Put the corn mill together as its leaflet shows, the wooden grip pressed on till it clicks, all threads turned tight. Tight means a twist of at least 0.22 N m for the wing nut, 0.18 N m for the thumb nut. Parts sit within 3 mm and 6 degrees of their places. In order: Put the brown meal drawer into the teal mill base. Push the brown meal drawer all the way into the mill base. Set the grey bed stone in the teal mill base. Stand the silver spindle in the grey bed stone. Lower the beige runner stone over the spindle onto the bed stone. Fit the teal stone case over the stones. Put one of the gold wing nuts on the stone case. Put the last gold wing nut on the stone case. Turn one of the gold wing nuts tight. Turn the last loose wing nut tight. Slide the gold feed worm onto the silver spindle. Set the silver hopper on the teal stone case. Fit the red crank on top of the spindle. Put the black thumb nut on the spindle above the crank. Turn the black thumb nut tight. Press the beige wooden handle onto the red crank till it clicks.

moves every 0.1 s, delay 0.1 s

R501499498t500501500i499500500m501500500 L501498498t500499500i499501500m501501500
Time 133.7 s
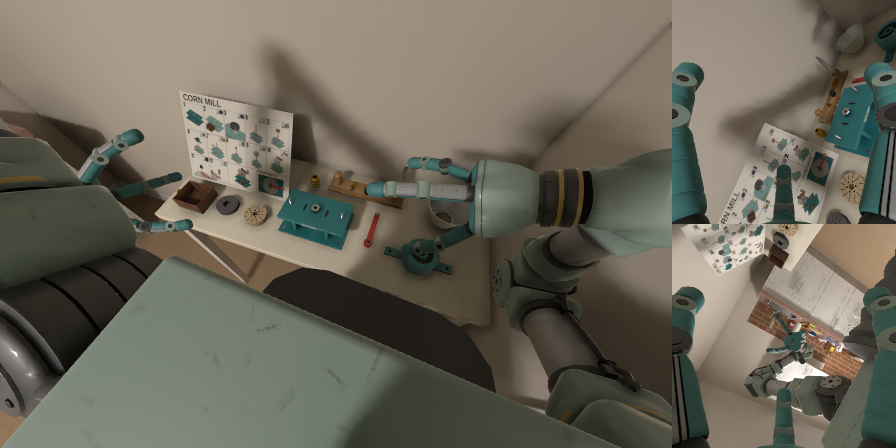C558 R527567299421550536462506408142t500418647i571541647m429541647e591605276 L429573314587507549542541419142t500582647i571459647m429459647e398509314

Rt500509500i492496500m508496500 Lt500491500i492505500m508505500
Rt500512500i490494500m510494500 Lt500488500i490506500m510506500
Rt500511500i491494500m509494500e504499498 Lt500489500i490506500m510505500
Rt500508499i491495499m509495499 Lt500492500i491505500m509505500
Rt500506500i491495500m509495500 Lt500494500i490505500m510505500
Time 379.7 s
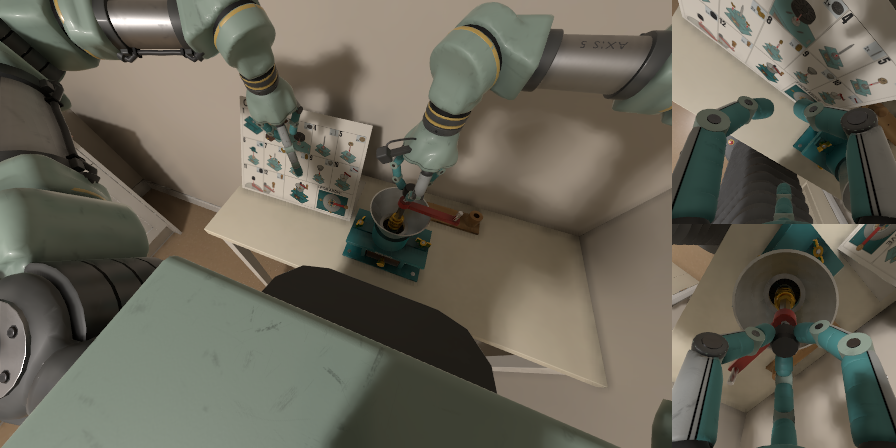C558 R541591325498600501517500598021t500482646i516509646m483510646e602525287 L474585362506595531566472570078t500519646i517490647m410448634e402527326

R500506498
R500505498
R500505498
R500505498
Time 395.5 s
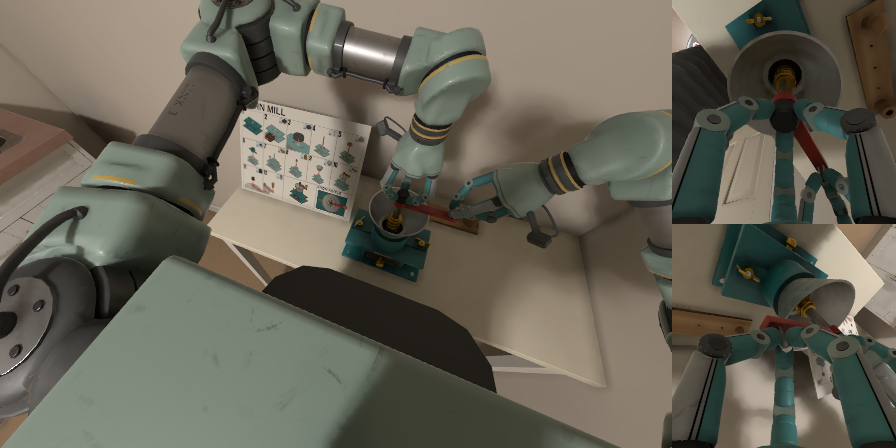C558 R566597315451585520421447532005t500488644i509505646m492505646e629582254 L539596326500600500544500590021t500518646i516491646m484491646e470531342

L498497499500577500500
L498498499500577500500
L498498498500577500500
L498498499500577500500
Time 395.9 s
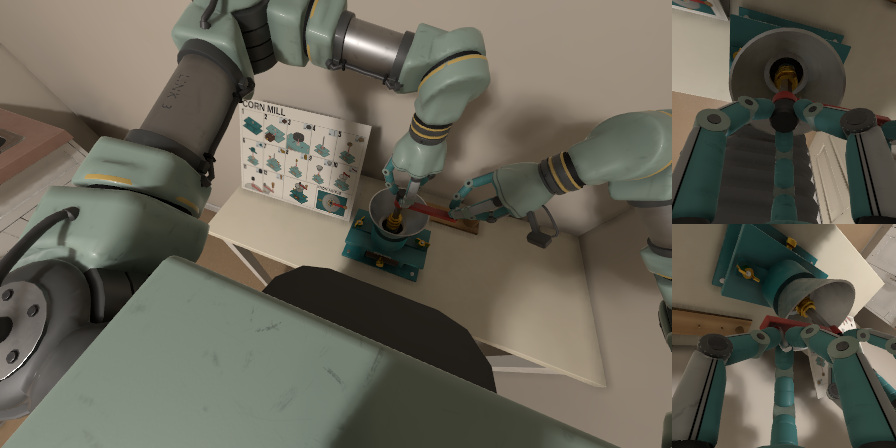C558 R566597315451585520421447532005t500488644i509505646m492505646e629582254 L539596326500600500597500526021t500518646i516491646m484491646e470527341

L498498499500577500500
L498498499500577500500
L498498499500577500500
L498498499500577500500
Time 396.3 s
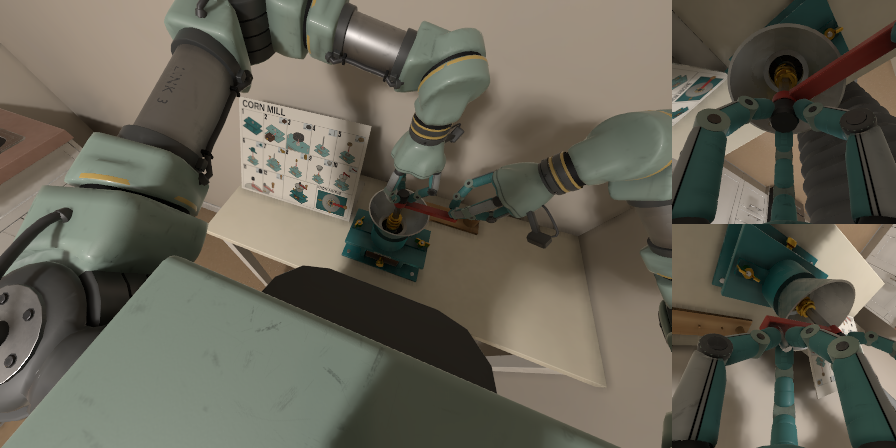C558 R566597315451585520421447532005t500488644i509505646m492505646e629582254 L539596326500600500576500435021t500518646i516491646m484491646e471523339

L498498499500577500500
L498498499500577500500
Ri479493486m520490486 L498498499500577500500
L498498499500577500500m517512490
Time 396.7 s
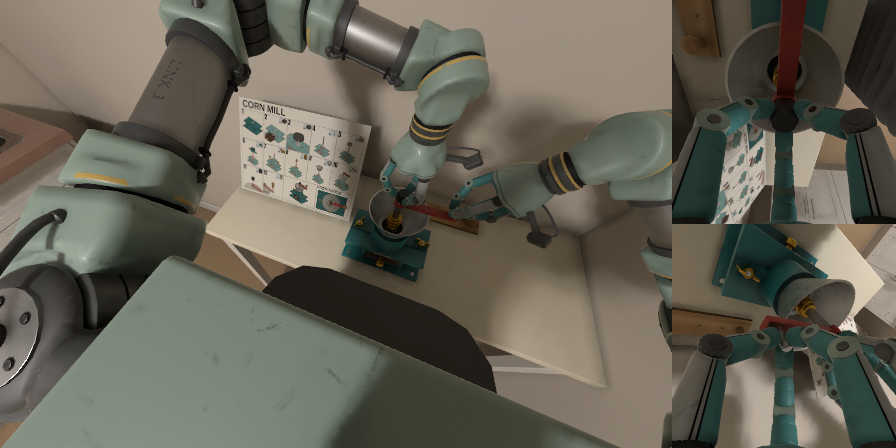C558 R566597315451585520421447532005t500488644i509505646m492505646e628582254 L539596326500600500512500401021t500518646i516491646m484491646e471521339

L498498499500577500500
L498498499500577500500
L498498499500573500500
L498498499500553500500
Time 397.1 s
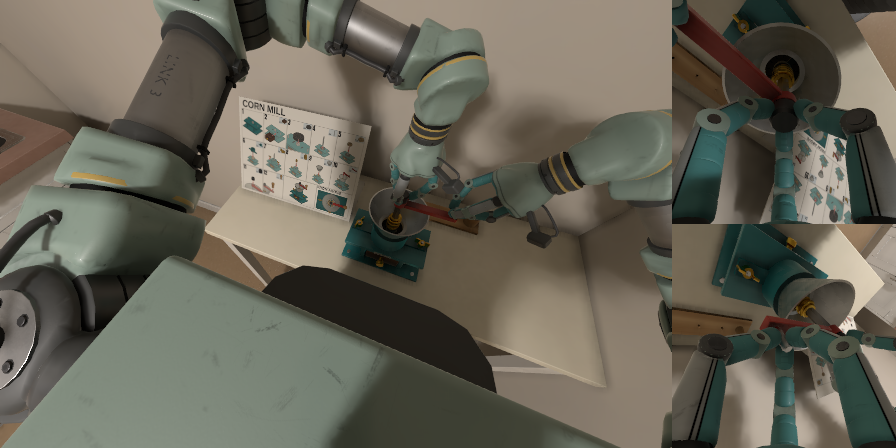C558 R566597315451585520421447532005t500488644i509505646m492505646e628582254 L539596326500600500425500434021t500518646i516491646m484491646e471518338

L498498499500530500500
hold
hold
hold
